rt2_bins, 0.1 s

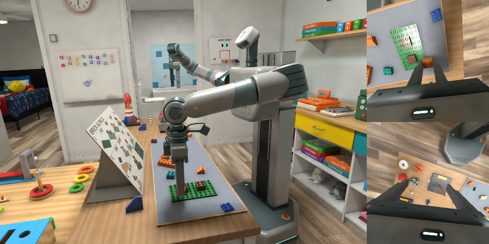R 363 -470 1050, 0 0 -100, 0 100 0, 128. L 670 477 826, 1 0 -100, 26 97 0, 30. Base. Camera 858 1078 1224, -32 -91 -27, -94 34 -5

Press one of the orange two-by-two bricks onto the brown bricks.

0 128 128 128 128 128 128 0 123 119 128 127 128 132 255 128 128 128
